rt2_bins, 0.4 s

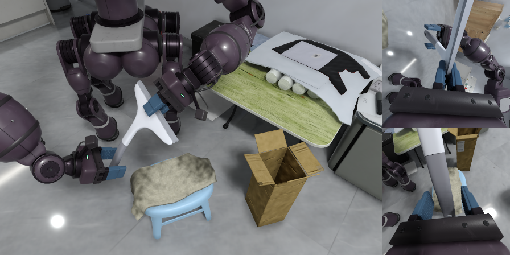R 669 29 459, -33 82 -47, 93 37 -1, 60. L 622 143 604, 33 -82 -47, 19 -43 88, 9. Camera 1117 208 1053, -69 5 -72, 9 100 -1

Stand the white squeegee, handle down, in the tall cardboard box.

0 131 120 133 128 128 128 93 128 128 128 128 128 128 254
